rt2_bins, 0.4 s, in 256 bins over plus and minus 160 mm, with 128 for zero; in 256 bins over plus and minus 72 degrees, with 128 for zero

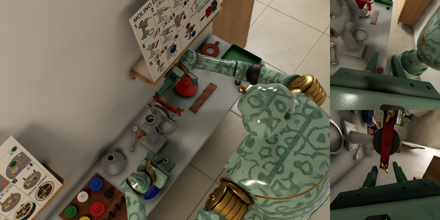R 574 -25 952, 0 100 -1, -33 1 94, 44. L 370 182 934, -1 -79 -61, -100 2 0, 37. Base. Camera -13 539 2315, 34 -34 -88, -79 -62 -7

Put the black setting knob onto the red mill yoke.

0 128 110 128 128 128 128 154 128 128 128 128 128 128 170 128 128 128
